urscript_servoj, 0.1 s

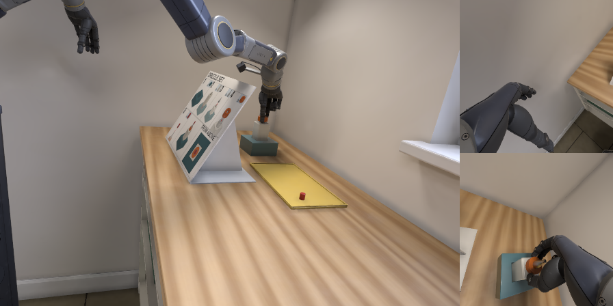R joints 27 50 -25 34 39 -49 -34, 674 -339 969, 0 -1 -100, 98 22 0, 33, tips 15 22 124, 24 71 126, 7 71 125, -10 40 66, -21 39 59. L joints 62 43 -92 131 11 -109 69, 387 199 1131, 0 -1 -100, -91 -42 0, 96, tips 15 12 123, 21 -106 124, 4 -106 125, -13 -107 122, -28 -104 102. Torso joints 788. Base. Camera -421 -699 1184, 88 38 -30, 43 -90 12
servoj([0.4708, 0.8719, -0.4415, 0.5988, 0.6760, -0.8598, -0.5921]) # right
rq_move(167) # right
set_thumb([0.015, 0.022, 0.124]) # right
set_index([0.024, 0.071, 0.126]) # right
set_middle([0.007, 0.071, 0.125]) # right
set_ring([-0.010, 0.040, 0.066]) # right
set_little([-0.021, 0.039, 0.059]) # right
servoj([1.0804, 0.7420, -1.6121, 2.2912, 0.1841, -1.8975, 1.2043]) # left
rq_move(0) # left
set_thumb([0.015, 0.012, 0.123]) # left
set_index([0.021, -0.106, 0.124]) # left
set_middle([0.004, -0.106, 0.125]) # left
set_ring([-0.013, -0.107, 0.122]) # left
set_little([-0.028, -0.104, 0.102]) # left
set_torso([0.788])
set_base([0.000, 0.000, 0.0000])

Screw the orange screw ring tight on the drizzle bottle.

servoj([0.4530, 0.9831, -0.3899, 0.3863, 0.8875, -0.9252, -1.0228]) # right
rq_move(212) # right
set_thumb([0.015, 0.026, 0.124]) # right
set_index([0.024, 0.067, 0.126]) # right
set_middle([0.007, 0.066, 0.125]) # right
set_ring([-0.010, 0.040, 0.067]) # right
set_base([0.000, 0.000, -0.0002])
